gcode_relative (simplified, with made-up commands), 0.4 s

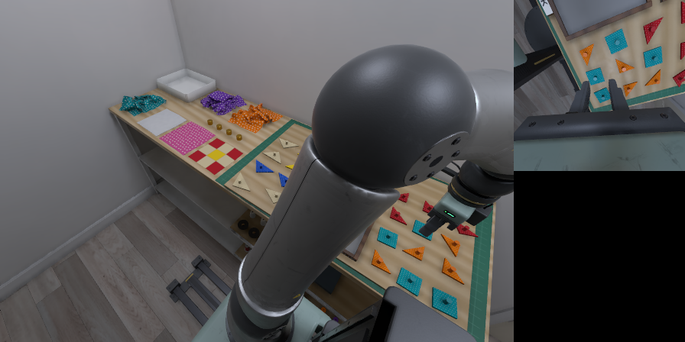R -179 -364 1031, 0 0 -100, -25 -97 0, 30. Base. Camera -18 87 1486, 43 -54 -72, -79 -62 0

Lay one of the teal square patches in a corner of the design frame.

G91 G1 X-35.1 Y20.5 Z-84.7 A-0.1 B-0.1 C-15.5 S29.7
